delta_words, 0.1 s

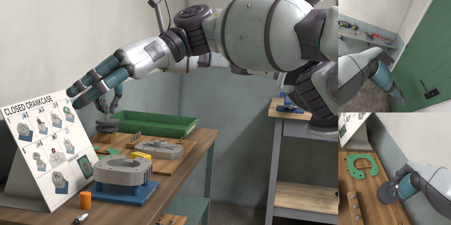R -219 372 2120, 0 100 -1, -89 0 -46, 7, tips 22 44 153, 34 69 154, 8 74 154. L -144 142 1025, -78 61 13, 14 -3 99, 119, tips 21 14 152, 30 -130 154, 6 -130 154. Base. Camera 1380, 1 17 99, 100 -7 0

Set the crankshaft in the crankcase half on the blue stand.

R right 1 up 14 near 2 tipaway 0 close 7t504534485i496483493m500482492 L right 2 near 1 tipaway 0i500500500m500500500 B500500500
